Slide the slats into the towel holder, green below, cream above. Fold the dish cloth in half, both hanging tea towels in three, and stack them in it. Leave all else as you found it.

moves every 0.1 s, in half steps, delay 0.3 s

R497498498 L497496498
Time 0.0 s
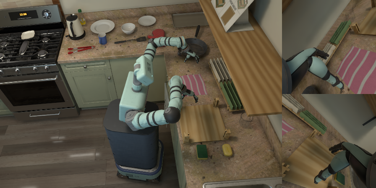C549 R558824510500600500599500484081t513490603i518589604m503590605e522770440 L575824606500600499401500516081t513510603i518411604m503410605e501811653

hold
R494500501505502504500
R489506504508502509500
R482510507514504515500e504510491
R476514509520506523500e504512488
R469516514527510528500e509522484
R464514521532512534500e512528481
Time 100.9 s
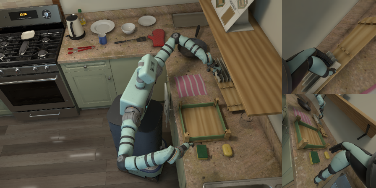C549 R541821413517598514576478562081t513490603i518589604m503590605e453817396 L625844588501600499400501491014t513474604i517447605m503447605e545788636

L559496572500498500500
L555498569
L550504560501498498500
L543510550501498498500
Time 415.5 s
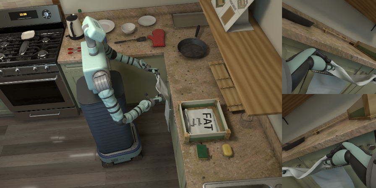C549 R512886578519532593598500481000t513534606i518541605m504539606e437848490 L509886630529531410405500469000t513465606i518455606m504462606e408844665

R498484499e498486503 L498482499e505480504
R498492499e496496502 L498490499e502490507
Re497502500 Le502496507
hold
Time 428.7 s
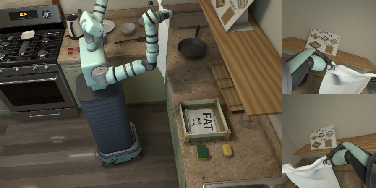C549 R524693571503546589600500496000t513535606i518541605m504539606e493747522 L512693623541546421411500454000t514464606i518456606m504462606e414708677

hold
B501497499
B505490498
B509482496
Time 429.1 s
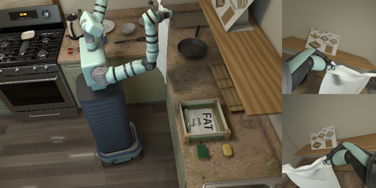C549 R524693571503545589600500497000t513535606i518541605m504539606e493746522 L512693623541545421411500454000t514464606i518456606m504462606e414708677

B513473493
B517465491
B521458489
B524452487
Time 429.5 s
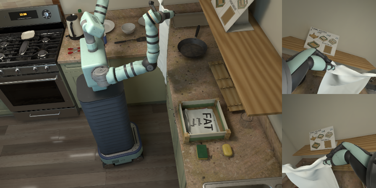C549 R526692567504546589600499496000t513535606i518541605m504539606e495746517 L515693619540545420411500455000t514464606i518456606m504462606e418708673

B526448486
B527444486
B528441485
L492494497500500500500 B529440485
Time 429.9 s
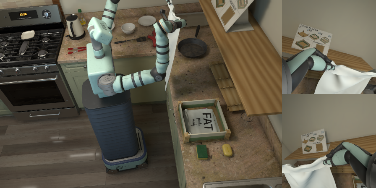C549 R542693542507545589600500492000t512535606i518541605m504539606e506747498 L532693595537546419409500459000t514464606i518456606m504462606e434708656

B529440485
B529442485
L498498496 B527445485
B525449486
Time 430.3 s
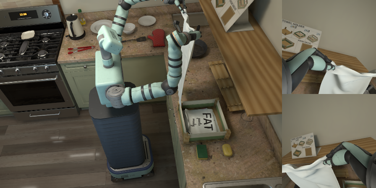C549 R557693514511546588599500488000t513535606i518541605m504539606e520746471 L550693567533545417407500463000t514464606i518456606m504462606e455708632

B523454488
B519460490
R489494512 B515468492
B512476494
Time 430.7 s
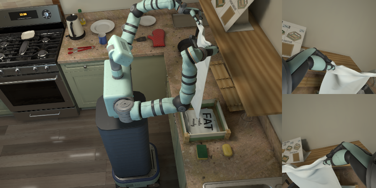C549 R573693484515545588599500483000t513535606i518541605m504539606e533746444 L568693538529546416406500467000t514464606i518456606m504462606e475708608

B508484496
hold
hold
hold
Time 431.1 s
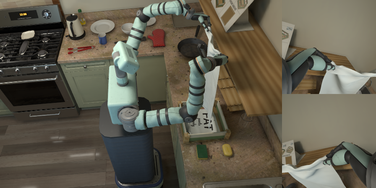C549 R579693469517545588598500481000t513535606i518541605m504539606e540746428 L575693522527546415405500469000t514464606i518456606m504462606e486708594

hold
hold
hold
hold
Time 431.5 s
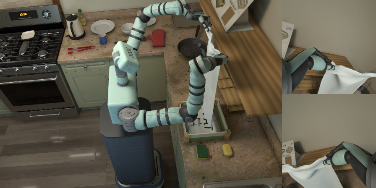C549 R578692470517546587598500481000t513535606i518541605m504539606e540746426 L575693524527545415405500469000t514464606i518456606m504462606e487708592

hold
hold
hold
hold
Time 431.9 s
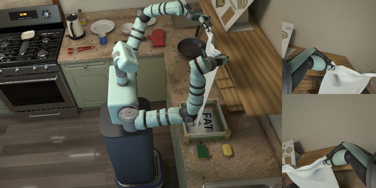C549 R579693469517545587598500481000t513535606i518541605m504539606e540746426 L576693523527546415405500469000t514464606i518456606m504462606e487708592

hold
hold
hold
hold
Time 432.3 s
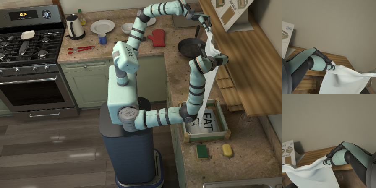C549 R579693469517545587598500481000t513535606i518541605m504539606e540746426 L575693523527545415405500469000t514464606i518456606m504462606e487708592

hold
hold
hold
hold
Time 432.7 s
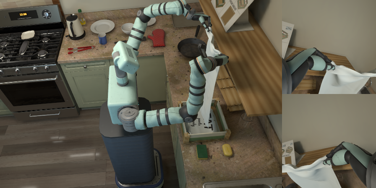C549 R579693469517545587598500481000t513535606i518541605m504539606e540746426 L576693523527545415405500469000t514464606i518456606m504462606e487708592

hold
hold
hold
hold
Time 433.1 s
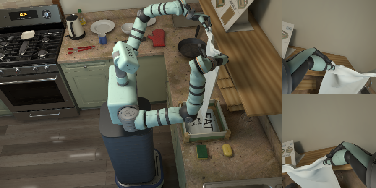C549 R579693469517545587598500481000t513535606i518541605m504539606e540746426 L575693523527545415405500469000t514464606i518456606m504462606e487708592

hold
hold
hold
hold
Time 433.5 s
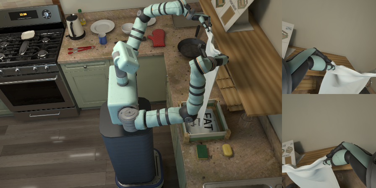C549 R579693469517545587598500481000t513535606i518541605m504539606e540746426 L576693523527545415405500469000t514464606i518456606m504462606e487708592

hold
hold
hold
hold
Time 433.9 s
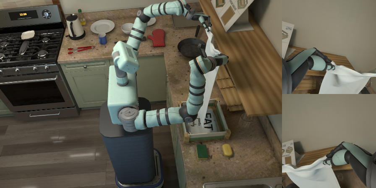C549 R579693469517545587598500481000t513535606i518541605m504539606e540746426 L575693523527545415405500469000t514464606i518456606m504462606e487708592

hold
hold
hold
hold
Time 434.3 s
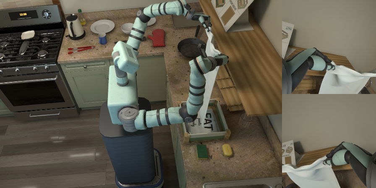C549 R579693469517545587598500481000t513535606i518541605m504539606e540746426 L575693523527545415405500469000t514464606i518456606m504462606e487708592

hold
hold
hold
hold
